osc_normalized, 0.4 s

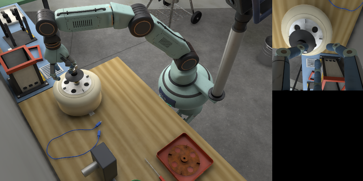R 543 -193 227, 0 0 -100, 92 -38 0, 51, tips 0 -35 147, 29 17 147, -28 17 146. Base. Camera 720 540 955, -41 -49 -77, -80 60 4

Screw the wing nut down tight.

[-0.127, -0.154, -0.002, 0.003, 0.002, -0.005, 0.29, 0.000, 0.000, 0.000, 0.000, 0.000, 0.000, 0.000, 0.000, 0.000, 0.000, 0.000, 0.000]
